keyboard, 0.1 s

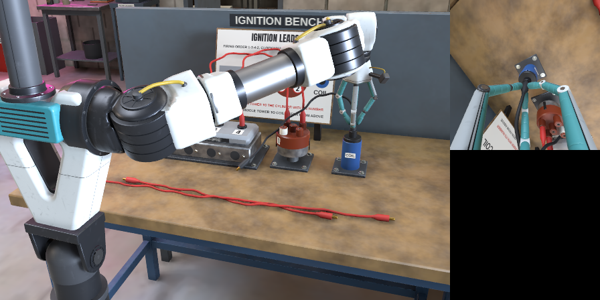R 360 543 1284, 5 98 17, -97 9 -22, 11, tips 0 -12 198, 11 7 198, -10 6 198. Base. Camera 699, -2 43 90, 100 4 0

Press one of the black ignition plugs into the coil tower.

> f2 x11
